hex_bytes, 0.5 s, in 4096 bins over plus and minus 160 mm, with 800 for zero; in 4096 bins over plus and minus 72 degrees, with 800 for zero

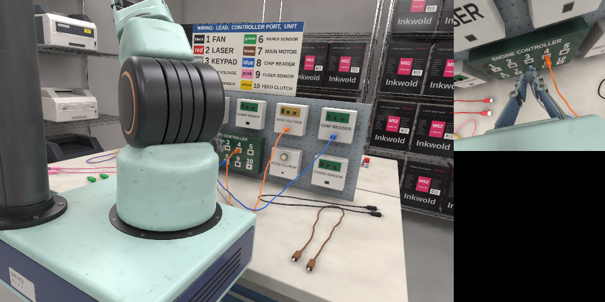R -17 242 1025, 34 72 60, 88 -1 -48, 15. Base. Camera 369, 2 24 97, 100 -7 0

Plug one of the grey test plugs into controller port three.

8CE86989F80B83180DFFF800800800
